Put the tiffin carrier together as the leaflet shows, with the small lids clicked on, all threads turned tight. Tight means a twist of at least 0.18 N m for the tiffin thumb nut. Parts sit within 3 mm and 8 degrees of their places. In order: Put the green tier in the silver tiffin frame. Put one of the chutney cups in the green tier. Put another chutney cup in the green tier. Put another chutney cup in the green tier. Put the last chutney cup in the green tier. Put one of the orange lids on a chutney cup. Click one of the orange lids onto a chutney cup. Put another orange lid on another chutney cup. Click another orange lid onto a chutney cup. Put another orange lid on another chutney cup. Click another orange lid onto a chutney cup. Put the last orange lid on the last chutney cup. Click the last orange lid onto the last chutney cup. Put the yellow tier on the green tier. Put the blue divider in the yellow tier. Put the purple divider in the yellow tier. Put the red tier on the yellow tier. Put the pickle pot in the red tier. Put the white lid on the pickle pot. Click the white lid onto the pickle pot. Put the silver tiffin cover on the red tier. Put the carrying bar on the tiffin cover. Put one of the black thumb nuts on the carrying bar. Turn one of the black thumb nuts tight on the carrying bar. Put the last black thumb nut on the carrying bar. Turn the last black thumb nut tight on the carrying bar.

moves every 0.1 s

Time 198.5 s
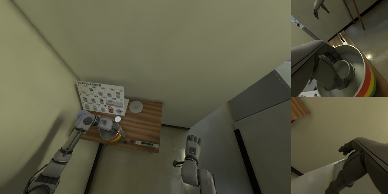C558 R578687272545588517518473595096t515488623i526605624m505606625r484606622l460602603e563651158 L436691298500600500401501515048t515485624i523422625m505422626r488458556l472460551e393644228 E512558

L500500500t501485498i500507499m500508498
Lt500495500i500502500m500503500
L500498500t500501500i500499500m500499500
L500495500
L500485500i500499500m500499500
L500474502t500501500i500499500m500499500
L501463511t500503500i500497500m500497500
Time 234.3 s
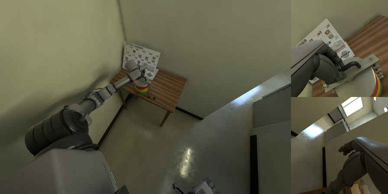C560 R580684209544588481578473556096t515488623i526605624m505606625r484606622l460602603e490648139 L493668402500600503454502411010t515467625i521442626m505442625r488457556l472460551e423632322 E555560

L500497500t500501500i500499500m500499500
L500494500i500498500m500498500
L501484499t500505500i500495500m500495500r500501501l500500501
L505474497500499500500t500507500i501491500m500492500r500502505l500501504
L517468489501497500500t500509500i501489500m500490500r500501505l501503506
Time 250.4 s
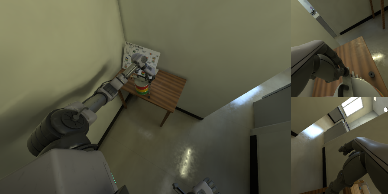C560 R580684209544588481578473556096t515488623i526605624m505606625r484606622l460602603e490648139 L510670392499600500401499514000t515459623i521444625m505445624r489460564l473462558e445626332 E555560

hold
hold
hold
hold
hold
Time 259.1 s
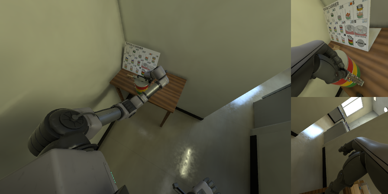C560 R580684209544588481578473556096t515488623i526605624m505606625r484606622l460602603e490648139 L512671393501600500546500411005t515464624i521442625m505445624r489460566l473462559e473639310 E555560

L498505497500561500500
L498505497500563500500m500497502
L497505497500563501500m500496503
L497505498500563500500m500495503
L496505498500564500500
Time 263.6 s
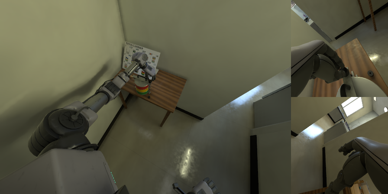C560 R580684209544588481578473556096t515488623i526605624m505606625r484606622l460602603e490648139 L511670392500600500405500533007t515463624i521443625m505439627r489460566l473462559e449624333 E555560

L501500500500483500500
L501500500500460500500
L500501498500446500500
L502501498500441499500m500501500
L503500499500441499500
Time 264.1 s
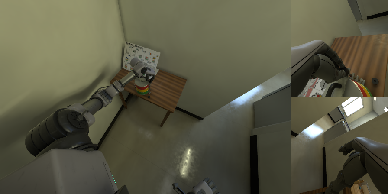C560 R580684209544588481579473556096t515488623i526605624m505606625r484606622l460602603e490648139 L511670392500600499410499457006t515463624i521443625m505442625r489460566l473462559e436632325 E555560

L503500500500439499500
L502500500501437500500
L502500500501436500500
L502499501501438501500
L502499501500437501500
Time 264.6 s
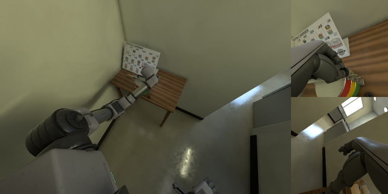C560 R580684209544588481578473556096t515488623i526605624m505606625r484606622l460602603e490648139 L512670392501600499497499400005t515463624i521443625m505443625r489460566l473462559e454644311 E555560

L502499501500438501500
L501500501500437501500
L501502501500450502500
L500505500500475502500
L499508499500505501500
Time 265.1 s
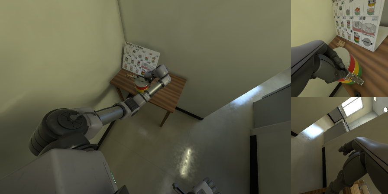C560 R580684210544588481578473556096t515488623i526605624m505606625r484606622l460602603e490648139 L512671393501600500568499427004t515463624i521444625m505444625r489460566l473462559e478636311 E555560

L499507498500536501500
L499506497500555501500m500498501
L499506496500562500500i500497501m500497501
L498506496500564500500i500496501
L498506497500564500500i500495501m500496501
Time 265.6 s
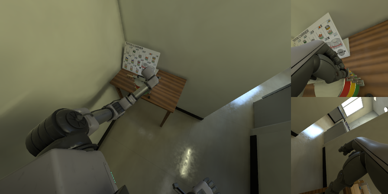C560 R580684209544588481579473556096t515488623i526605624m505606625r484606622l460602603e490648138 L512671392501600500477501403004t516464625i521445624m505444624r489460566l473462559e455644310 E555560

L497506497500563501500m500496502
L497506498500563501500i501494502m500496502
L496506499499562500500m500496502
L496506499499562500500i501493502
L496506500500560500500t498498499i501493503m500495503
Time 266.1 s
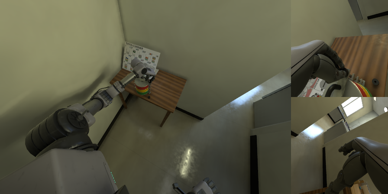C560 R580684210544588481578473556096t515488623i526605624m505606625r484606622l460602603e490648138 L511671392499600500403499475006t516465625i521444624m505443624r489460566l473462559e436633324 E555560

L497506500500559500500
L498505500500552499500t498498499
L499501497499530499500t499500500
L499498496499503500500t501501501i500498501
L500498497500471501500i500501499
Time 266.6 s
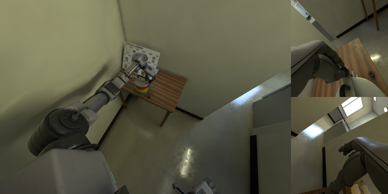C560 R580684209544588481578473556096t515488623i526605624m505606625r484606622l460602603e490648139 L511670392500600500403500524009t515463624i522438627m505440627r489460566l473462559e448624333 E555560

L500499499500450501500i500504498
L501500498500443499500m500502499
L502500499500441499500m500503499
L503500499500440499500i500501500m500503498
L503499500501438500500
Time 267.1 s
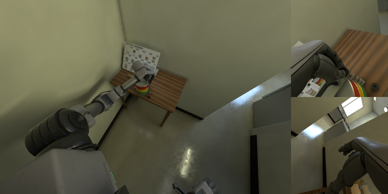C560 R580684209544588481579473556096t515488623i526605624m505606625r484606622l460602603e490648139 L511670392500600498423499437007t515464625i521442625m505442626r489460566l473462559e437637320 E555560

L502499501501438500500
L502499501501438500500
L502500501500438501500
L502500501500438502500
L501499502500438502500
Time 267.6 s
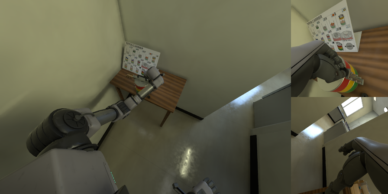C560 R580684209544588481578473556096t515488623i526605624m505606625r484606622l460602603e490648139 L512670392502600499533499406006t515464625i521443625m505443625r489460566l473462559e463643309 E555560

L501500501500443502500
L501504500500465502500
L501507499500491501500
L499507499500524501500
L499506497500549501500m500500501
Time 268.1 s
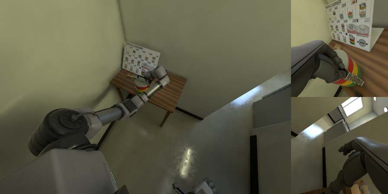C560 R580684210544588481578473556096t515488623i526605624m505606625r484606622l460602603e490648139 L512671393501600500550500414005t515464625i521445624m505444624r489460566l473462559e475638310 E555560

L499506496500561501500i500497501m500499501
L498506496499563500500t499499499i500496501
L498506497499563500500m500497502
L497506497500564501500i500495502
L497506497500563501500t499498499
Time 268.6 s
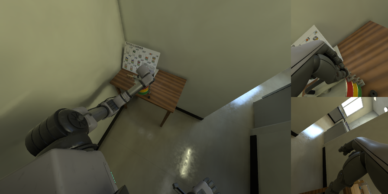C560 R580684209544588481578473556096t515488623i526605624m505606625r484606622l460602603e490648138 L512671392500600500445500416005t515465625i521445624m505445624r489460566l473462559e445643313 E555560

L496506498500563500500t499497499i500494502m500495502
L496506499499563500500m500495502
L496506499499560500500i501494502
L497506500500560500500m500495503
L498505500500558500500
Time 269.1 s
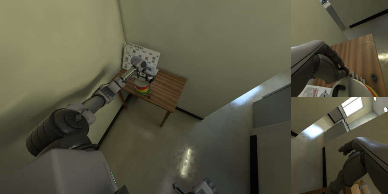C560 R580684209544588481578473556096t515488623i526605624m505606625r484606622l460602603e490648139 L511671392500600501400500508007t516463624i522439626m505444624r489460566l473462559e440629329 E555560

L499501499500540499500i500501500m500494504
L500496499499518499500t498499500
L499496499i500502499
Lt500501500i500502499
Li500502499m500502499
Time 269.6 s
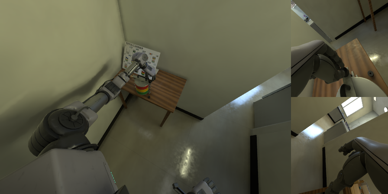C560 R580684209544588481578473556096t515488623i526605624m505606625r484606622l460602603e490648139 L511670392500600500406501533008t514463624i521441626m505439627r489460566l473462559e449624333 E555560

Lm500503498
L500500500500498500500m500503498
L501500500500478501500m500502499
L501501500500454501500
L500501498500441500500
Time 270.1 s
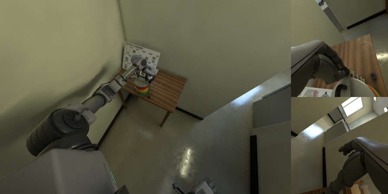C560 R580684209544588481579473556096t515488623i526605624m505606625r484606622l460602603e490648139 L511670392499600499400499491006t515464624i521442625m505442625r489460566l473462559e441628330 E555560

L502500498500440499500
L504499499501441499500
L503499500501438499500
L502500500501437500500t500500501
L502500501501438500500
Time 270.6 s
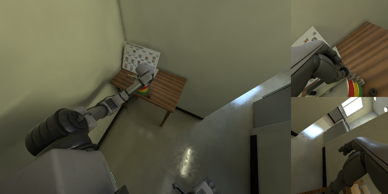C560 R580684209544588481579473556096t515488623i526605624m505606625r484606622l460602603e490648139 L512670392501600499461499408006t514464624i521442625m505443625r489460566l473462559e444641315 E555560

L502500501501437501500
L501500501500437501500
L501500501500438501500
L501499501500439502500
L501502500500458502500
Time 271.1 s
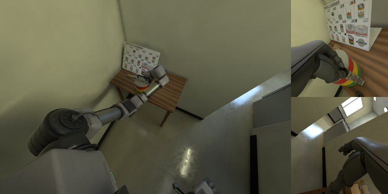C560 R580684209544588481578473556096t515488623i526605624m505606625r484606622l460602603e490648139 L512670393501600500563499422006t514464625i521442625m505443625r489460566l473462559e473638310 E555560

L501507500
L499508499500515501500
L500506498500543501500
L499506497500559500500m500498501
L499506496500563500500t501500499i500498501
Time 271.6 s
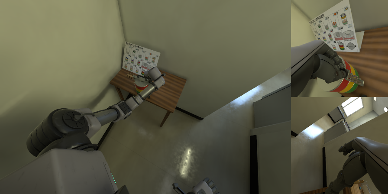C560 R580684209544588481578473556096t515488623i526605624m505606625r484606622l460602603e490648139 L512671393501600500515500401005t515464625i521445624m505445624r489460566l473462559e466642309 E555560

L498506497500564500500i500497502m500497502
L498506497500563501500t500499499
L497506497499563501500i500495502m500496502
L497506497499563501500t499497500
L496506498499562500500i501494502m500495502
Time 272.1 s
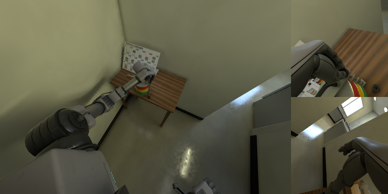C560 R580684210544588481578473556096t515488623i526605624m505606625r484606622l460602603e490648138 L512671392499600500417500444006t515466625i521445625m505444625r489460566l473462559e438638319 E555560

L496507499499560500500t500496499i501494502
L496507500499559500500i501494502
L497507500500560500500t500496499i501494502
L498504498500545499500
L499500496499524500500t499500500m500501500
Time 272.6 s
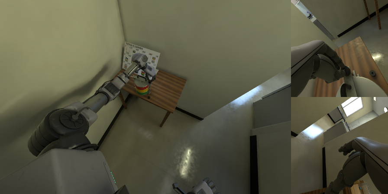C560 R580684210544588481578473556096t515488623i526605624m505606625r484606622l460602603e490648138 L511671393501600501405500530006t515462624i521441626m505440626r489460566l473462559e448625332 E555560

L498498496499493501500t500502501m500502499
L500498498500464500500i500501499m500503499
L500499499500447500500t500501500i500503498
L502500498500442499500i500503499
L504499499500440499500
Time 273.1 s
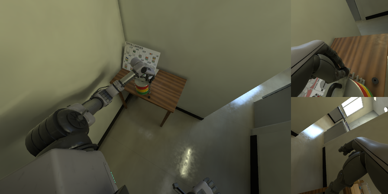C560 R580684209544588481579473556096t515488623i526605624m505606625r484606622l460602603e490648139 L511670392499600499405499468006t515463624i521441625m505443625r489460566l473462559e436632325 E555560

L503499499501440499500i500501500
L502499500501438500500
L502501501500436500500
L502500501501438500500
L502500501501437501500
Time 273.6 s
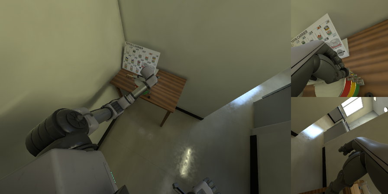C560 R580684209544588481578473556096t515488623i526605624m505606625r484606622l460602603e490648139 L512670392502600500495500400006t515463624i521442625m505443625r489460566l473462559e453644311 E555560

L501500501500438502500
L502499501499437502500
L501500501500448502500
L501505500500471502500
L500508499500502501500
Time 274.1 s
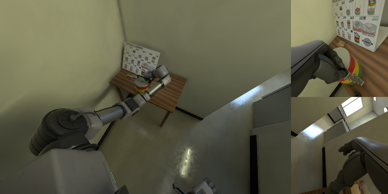C560 R580684209544588481578473556096t515488623i526605624m505606625r484606622l460602603e490648139 L512671393500600500568500427005t515463624i521442625m505444625r489460566l473462559e478636311 E555560

L500507498500534500500
L499506497499554500500m500498501
L498505497500563501500
L498505497500563501500m500495503
L497505497500564500500
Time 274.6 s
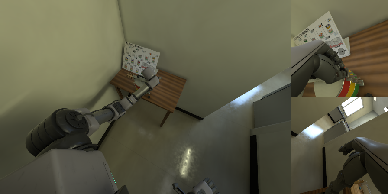C560 R580684209544588481578473556096t515488623i526605624m505606625r484606622l460602603e490648139 L512671392500600500480500402005t516465624i521442625m505446623r489460566l473462559e456644310 E555560

L497505498500563500500m500494503
L496505499500564500500t499498500m500493504
L496505499500564500500m500492504
L496505500500561500500t498497500
L496505501500559500500m500491505
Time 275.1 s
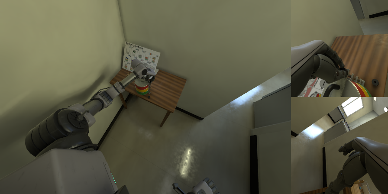C560 R580684209544588481578473556096t515488623i526605624m505606625r484606622l460602603e490648139 L512671391499600500404499474006t517464625i521442625m505445624r489460566l473462559e436634324 E555560

L497506502500560499500
L498504503500553499500t496498499m500491505
L499500502500534499500m500491505
L500497500m500491504
L499497498499503500500t500501500i500502499m500491503
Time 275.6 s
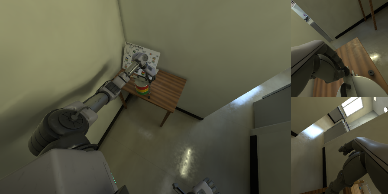C560 R580684209544588481579473556096t515488623i526605624m505606625r484606622l460602603e490648139 L511670392500600500405500532007t513462624i521442625m505438628r489460566l473462559e449624333 E555560

L500499498t502501500i500501500
Lm500503499
Lt501501500m500507497
L500500500500494500500
L501500500500475500500
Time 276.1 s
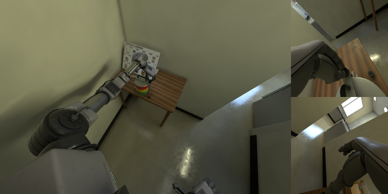C560 R580684209544588481578473556096t515488623i526605624m505606625r484606622l460602603e490648139 L511670392500600500403500526006t515464624i521443626m505441626r489460566l473462559e449624333 E555560

L501501500500456500500m500501500
L501501498500448500500m500501500
L502500498501446499500
L503499499501447499500
L502500500501447499500
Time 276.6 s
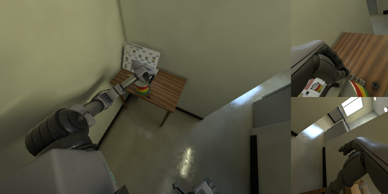C560 R580684209544588481579473556096t515488623i526605624m505606625r484606622l460602603e490648139 L512670392500600499421500439006t515464624i521443626m505443626r489460566l473462559e436636322 E555560

L502500501501447500500
L501500501500447500500
L502500501500446500500
L501500501500446501500
L502500501500447502500
